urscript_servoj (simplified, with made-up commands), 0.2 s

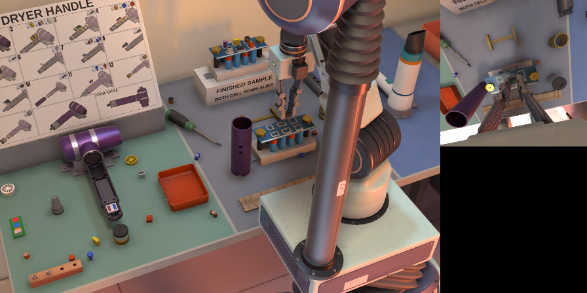R joints -24 27 -38 126 29 36 -35, 408 -65 126, 1 0 -100, -1 -100 0, 16. Torso joints 345. Base. Camera -633 562 1125, 67 -29 -68, -39 -92 0
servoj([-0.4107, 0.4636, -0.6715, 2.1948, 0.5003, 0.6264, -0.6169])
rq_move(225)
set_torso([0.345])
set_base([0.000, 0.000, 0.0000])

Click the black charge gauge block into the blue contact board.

servoj([-0.4263, 0.4444, -0.6612, 2.2649, 0.5082, 0.5780, -0.6176])
rq_move(255)
